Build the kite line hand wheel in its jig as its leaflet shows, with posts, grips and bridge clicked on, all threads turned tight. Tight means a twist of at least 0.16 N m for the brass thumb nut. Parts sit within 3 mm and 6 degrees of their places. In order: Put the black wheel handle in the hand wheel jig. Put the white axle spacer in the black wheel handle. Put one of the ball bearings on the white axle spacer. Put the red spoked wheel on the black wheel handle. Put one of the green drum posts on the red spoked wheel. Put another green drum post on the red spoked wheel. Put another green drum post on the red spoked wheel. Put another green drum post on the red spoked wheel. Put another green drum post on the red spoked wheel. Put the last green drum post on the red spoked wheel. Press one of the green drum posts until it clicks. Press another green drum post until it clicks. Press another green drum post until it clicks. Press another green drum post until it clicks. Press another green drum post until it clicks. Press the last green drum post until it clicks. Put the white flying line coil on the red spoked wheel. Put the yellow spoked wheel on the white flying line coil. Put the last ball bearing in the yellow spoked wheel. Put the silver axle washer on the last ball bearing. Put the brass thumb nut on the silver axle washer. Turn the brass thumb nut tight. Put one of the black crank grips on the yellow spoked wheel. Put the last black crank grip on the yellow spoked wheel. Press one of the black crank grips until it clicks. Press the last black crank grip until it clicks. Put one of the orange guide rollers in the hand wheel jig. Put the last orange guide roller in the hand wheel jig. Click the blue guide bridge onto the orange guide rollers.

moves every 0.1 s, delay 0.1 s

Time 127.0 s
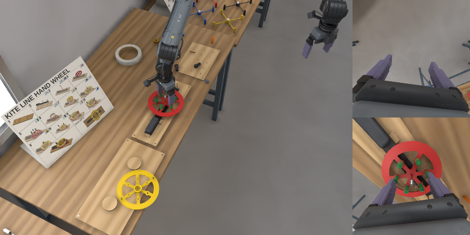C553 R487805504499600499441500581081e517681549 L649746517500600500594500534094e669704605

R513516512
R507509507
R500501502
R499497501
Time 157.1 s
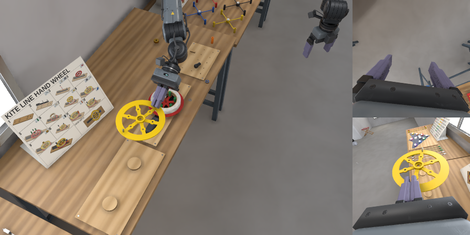C553 R482736438463545419409500541005e494659556 L650746517500600500594500534094e669704605

R507526535500495500500
R508527536500494500500
R508527536500494500500
R507527536500495500500
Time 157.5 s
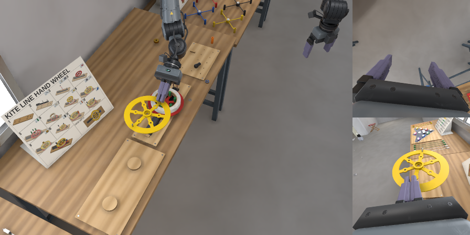C553 R485748455471546416406500533005e491659562 L650746517500600500594500534094e669704605

R508527535500496500500
R508527536500495500500
R508527536500495500500
R508527536500495500500
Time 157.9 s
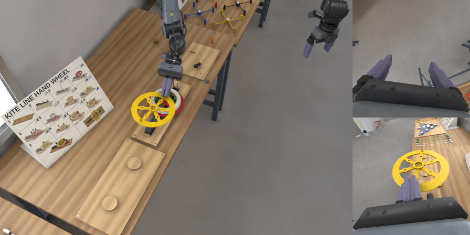C553 R489760471477546414404500526005e490662567 L650746517500600500594500534094e669704605

R508527536499495501500
R507527536499495501500
R508527536500495500500
R508527536500495500500
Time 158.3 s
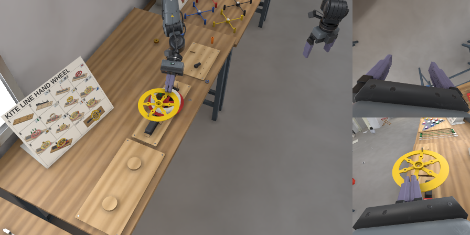C553 R492772487484546413402500519005e492670572 L650746517500600500594500534094e669704605

R508527536500495500500
R508527536500495500500
R508527536500496500500
R508527535500496500500
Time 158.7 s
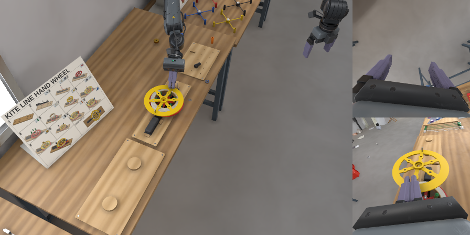C553 R496784503490546412401500511005e497679579 L650746517500600500594500534094e669704605

R508525533500496500500
R505519525500496500500
R502510512
R500503502
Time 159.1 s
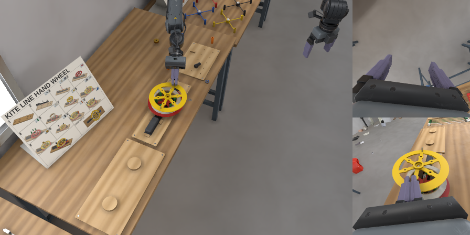C553 R498792513495546411400500506005e503687585 L650746517500600500594500534094e669704605

hold
hold
R495503510499503500500
R491505519499506500500
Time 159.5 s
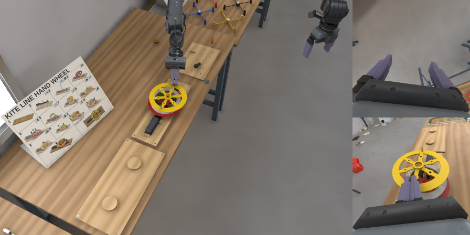C553 R497793514493545411400500508004e503688586 L650746517500600500594500534094e669704605

R494506517
R497504505
R500504499
R500505499
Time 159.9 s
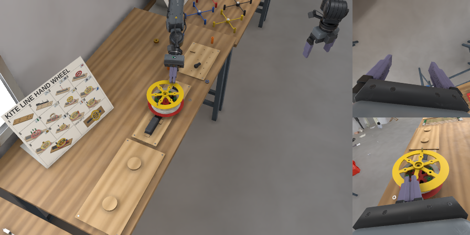C553 R495795519490545411401500511005e506690589 L650746517500600500594500534094e669704605

R500505500
R500504500
R500505500
R500506500
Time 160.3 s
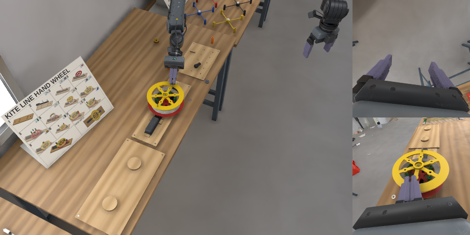C553 R495797519490545411401500511005e509693589 L650746517500600500594500534094e669704605

R501506500
R500505500
R500505500
R500504500
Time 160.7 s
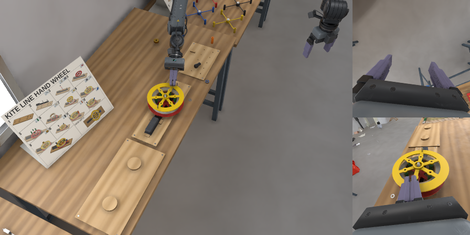C553 R496800519490545411401500511005e513696590 L650746517500600500594500534094e669704605

R500503500
R499503500
R500503500
R501503500
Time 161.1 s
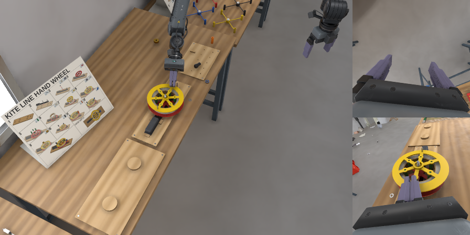C553 R496801519490545411401500511005e515698590 L650746517500600500594500534094e669704605

R500503500
R499503500
R500502500
hold
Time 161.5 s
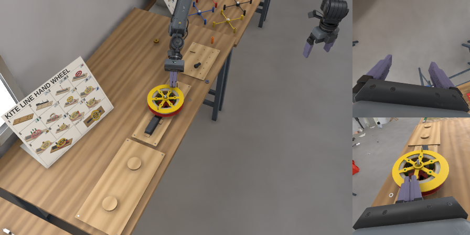C553 R495802519490545411401500511005e519700591 L650746517500600500594500534094e669704605

hold
R500501500501500500510
R500501500501500500509
hold
hold
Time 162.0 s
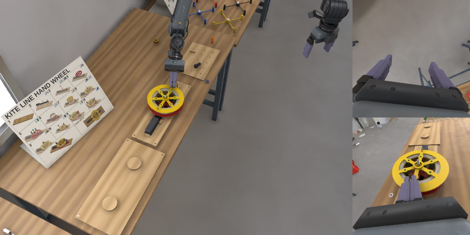C553 R496802519490545411401500511005e518699590 L650746517500600500594500534094e669704605

hold
hold
hold
hold
R500493499
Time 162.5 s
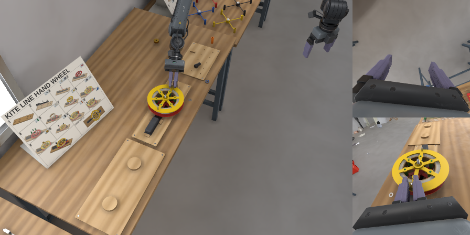C553 R496802519490545411401500511014e518699590 L650746517500600500594500534094e669704605

R500481499e464475491
R498472501e458465488 L499500500
R507475505506494500500
R521485511514486499520
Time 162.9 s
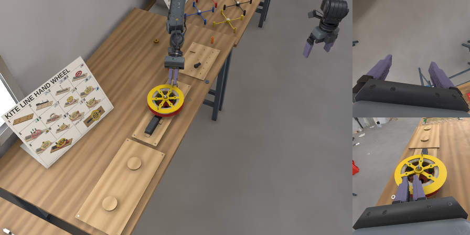C553 R496794519491547412401500510014e501685585 L650746517500600500594500534094e669704605

R527496515519481500500
R530508517521478501500
R532515518521477503500
R532517518521477505500
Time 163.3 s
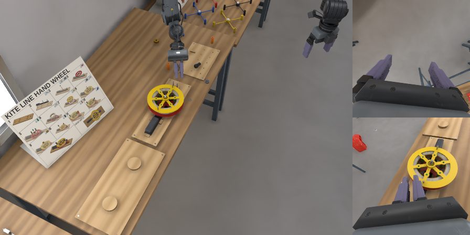C553 R508794526513570429402499482016e491670576 L650746517500600500594500534094e669704605

R532517518521478507500
R532517518521478508500
R532517518520478510500
R531516518519477512500
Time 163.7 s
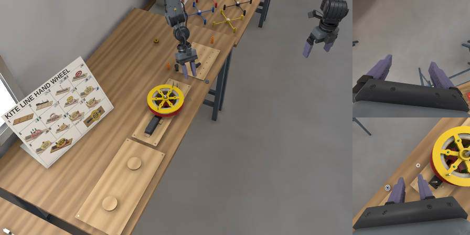C553 R521801534522589460413499450034e491665568 L650746517500600500594500534094e669704605

R532517518519478513500
R532517518517478515500
R530515516514479515500
R526513513512482513500
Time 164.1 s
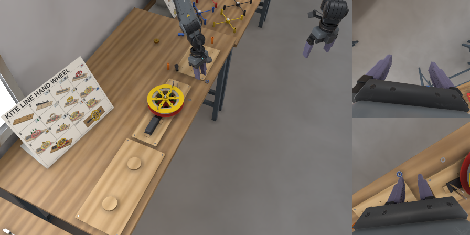C553 R535808542510599490435499424034e499671560 L650746517500600500594500534094e669704605

R517509508508489509500
R507506503504495505500
hold
R500501499500500500500
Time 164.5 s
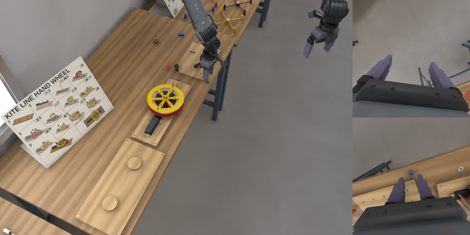C553 R540811545500600500446500416034e504675557 L650746517500600500594500534094e669704605

hold
hold
R500503500
R501514501
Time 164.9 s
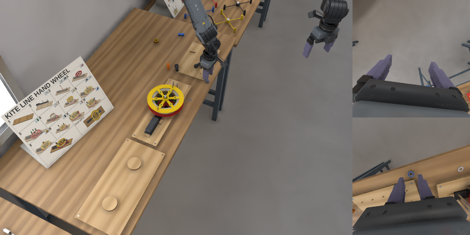C553 R540812545500600500446500416034e504676558 L650746517500600500594500534094e669704605

R501524501
R501524501
R500517500
R500509500500500500500
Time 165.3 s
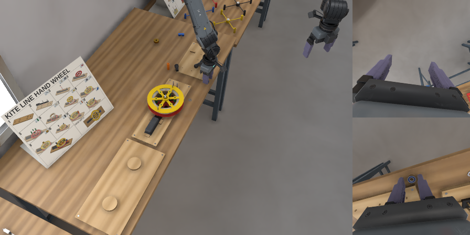C553 R541821545500600500446500416034e511683558 L650746517500600500594500534094e669704605

hold
hold
R500499499500500500466
hold
hold
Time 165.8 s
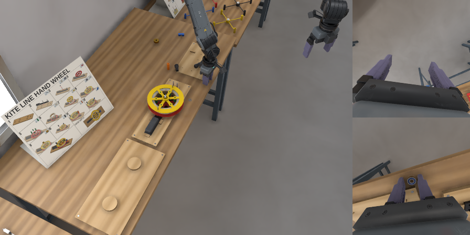C553 R541822545500600500446500416034e511683558 L650746517500600500594500534094e669704605

hold
hold
hold
hold
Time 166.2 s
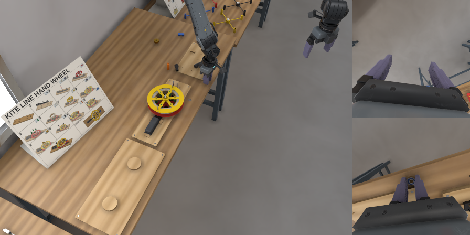C553 R541822545500600500446500416020e511683558 L650746517500600500594500534094e669704605

hold
R495486497
R489473492
R473471481500499500500
R462476474501497500500
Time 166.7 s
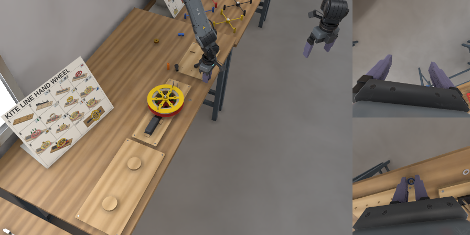C553 R537814542500600500446500416020e504675557 L650746517500600500594500534094e669704605

R456479470501497500500
R454480469500497500500
R454481469
R454481469500498500500
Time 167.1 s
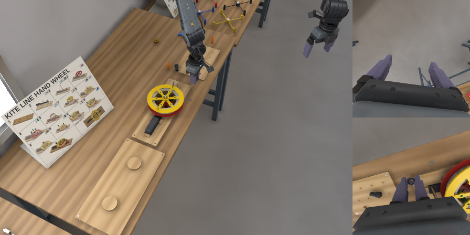C553 R518805529500600500450500413020e499666555 L650746517500600500594500534094e669704605

R455480468500497500500
R455480468500497500500
R455481468500498500500
R457484470500498500500
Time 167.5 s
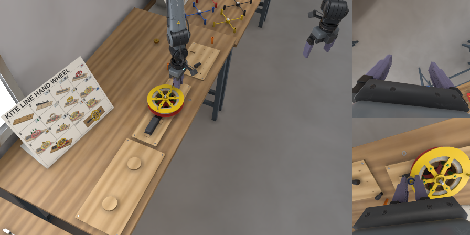C553 R498796515500600500453500412020e497661553 L650746517500600500594500534094e669704605

R466495477500498500500
R477507484
R490509492500499501500
R497505498
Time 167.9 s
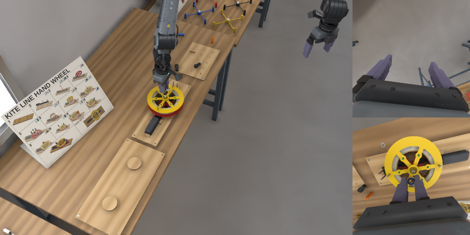C553 R485795506501600500455501411020e503667549 L650746517500600500594500534094e669704605

hold
hold
R501500500
hold
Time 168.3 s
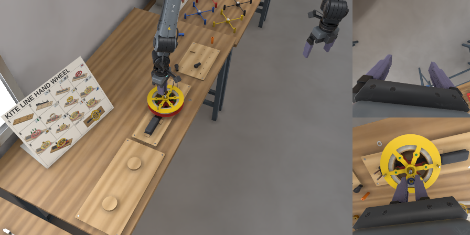C553 R484796506500600500456500410020e504667549 L650746517500600500594500534094e669704605

R501500499
R506502497
R510505495499500499500
R508505496
R502504499
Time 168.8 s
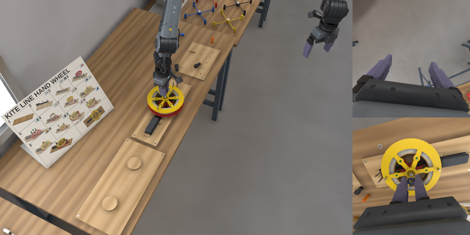C553 R487797504501600500456500410020e505668549 L650746517500600500594500534094e669704605

R500504500
R500506500
R500509500
R500512500
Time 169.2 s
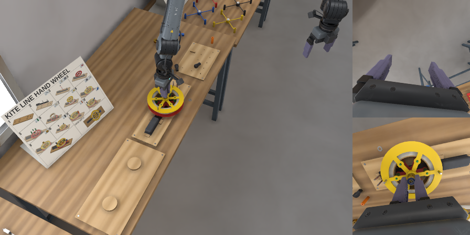C553 R487799504501600499456500410020e508672548 L650746517500600500594500534094e669704605

R500511500
R500507500
R500504500
R500504500
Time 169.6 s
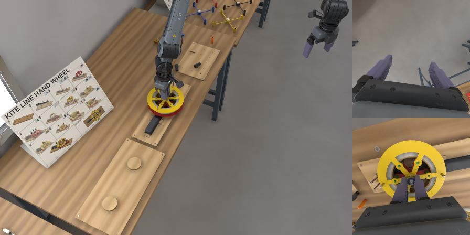C553 R487803504501600499456500410020e513676548 L650746517500600500594500534094e669704605

hold
hold
hold
R500501500500500500510
